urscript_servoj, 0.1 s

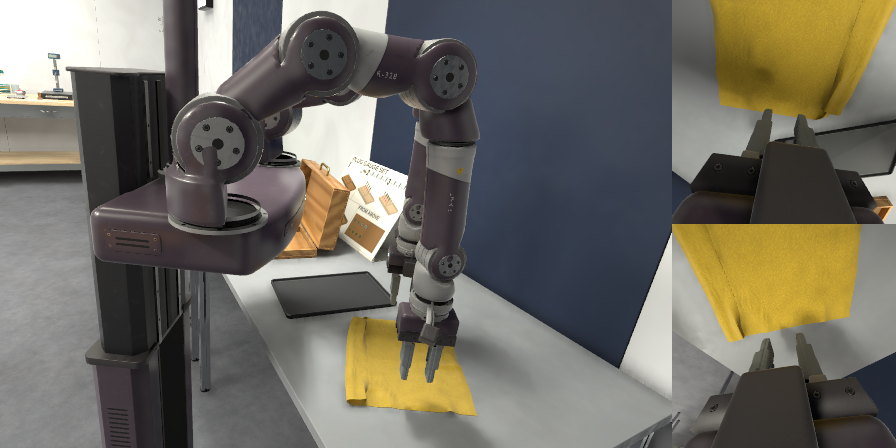R joints -15 48 34 93 0 6 -75, 387 -101 81, -1 0 -100, 100 0 -1, 34. L joints -7 61 6 113 -1 -1 -83, 389 151 83, 0 0 -100, -100 1 0, 34. Torso joints 901. Base. Camera 225 -722 562, -1 94 -34, 99 4 9
servoj([-0.2634, 0.8292, 0.5874, 1.6309, 0.0019, 0.1044, -1.3112]) # right
rq_move(162) # right
servoj([-0.1147, 1.0731, 0.1077, 1.9768, -0.0180, -0.0138, -1.4447]) # left
rq_move(164) # left
set_torso([0.901])
set_base([0.000, 0.000, 0.0000])

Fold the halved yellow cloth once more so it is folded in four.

servoj([-0.2295, 0.9195, 0.5069, 1.4892, -0.0125, 0.2318, -1.3304]) # right
servoj([-0.0788, 1.1384, 0.0507, 1.8185, -0.0045, 0.1317, -1.4944]) # left
set_base([0.000, 0.000, -0.0001])
